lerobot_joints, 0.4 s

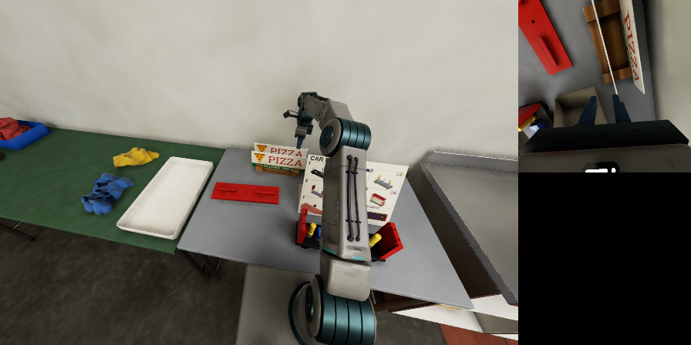R joints 4 53 17 54 -14 75 -65, 731 35 238, 0 -1 -100, 96 -27 0, 29. Torso joints 591. Base. Camera 3 159 782, 68 8 -73, 11 -99 0
{"j1.pos": 4.1, "j2.pos": 53.3, "j3.pos": 16.6, "j4.pos": 53.6, "j5.pos": -14.4, "j6.pos": 74.7, "j7.pos": -64.7, "grip.pos": 26, "t1.pos": 590.6, "forward.pos": 0.0, "left.pos": 0.0, "turn_left.pos": 0.0}

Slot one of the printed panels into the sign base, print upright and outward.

{"j1.pos": 1.1, "j2.pos": 64.1, "j3.pos": 17.4, "j4.pos": 44.1, "j5.pos": -16.9, "j6.pos": 72.9, "j7.pos": -72.7, "grip.pos": 26, "t1.pos": 590.7, "forward.pos": 0.0, "left.pos": 0.0, "turn_left.pos": 0.0}
